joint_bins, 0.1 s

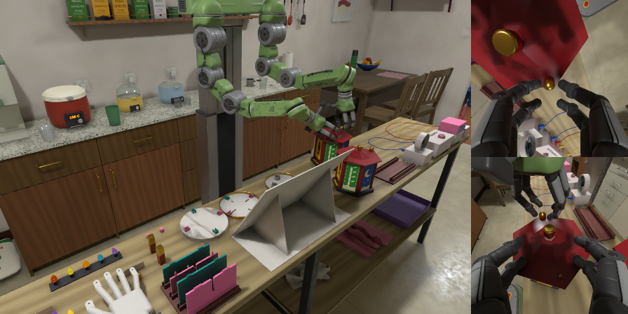R joints -16 -2 44 60 77 -91 52, 539 126 180, 14 81 -57, 98 -17 0, 80, tips 18 -48 147, 18 48 147, -18 48 146, -18 -48 146. L joints 2 -8 73 42 37 -129 12, 550 252 173, 8 15 -98, -87 49 0, 26, tips 18 21 146, 18 -21 147, -18 -21 147, -18 21 146. Torso joints 828. Base. Camera 1258 -1021 709, -68 57 -46, 64 77 0

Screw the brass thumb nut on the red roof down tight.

128 128 128 128 128 128 128 162 128 128 128 128 128 128 128 128 128 128 128 128 128 132 134 113 129 125 171 53 128 128 128 128 128 128 128 128 128 128 128 128 128 128 128 128
